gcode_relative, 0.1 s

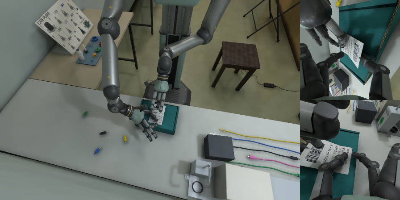R 632 1 83, -4 82 -57, 97 18 18, 9, tips 0 -14 145, 23 101 130, 0 13 146, -23 99 132. L 546 3 104, 72 1 -69, -69 1 -72, 36, tips 0 31 144, 23 -101 131, 0 -22 146, -23 -98 133. Base. Camera 939 74 837, -49 -15 -86, -22 97 -4

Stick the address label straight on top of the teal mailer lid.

T1 G91 G1 X0.0 Y0.0 Z0.0 A0.0 B0.0 C0.0 S12.7
T2 G91 G1 X0.4 Y0.6 Z-0.6 A0.1 B2.6 C-0.1 S37.8
T2 M100 (thumb) 0.0 -1.6 0.4
T2 M100 (ring) 0.0 0.8 2.0
